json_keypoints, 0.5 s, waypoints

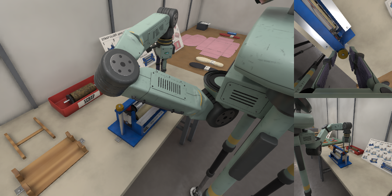R 517 -115 991, 0 0 -100, 74 -67 0, 36. Base. Camera 195 463 1385, 44 -62 -65, -81 -59 3
{"arm": {"points": [517.1, -115.0, 1111.2, 496.2, -96.2, 991.2, 538.0, -133.8, 991.2]}, "base": [0.0, 0.0, 0.000]}

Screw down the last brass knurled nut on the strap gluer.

{"arm": {"points": [518.0, -115.0, 1111.8, 502.0, -103.6, 991.8, 534.2, -126.2, 991.8]}, "base": [0.2, -0.5, 0.000]}
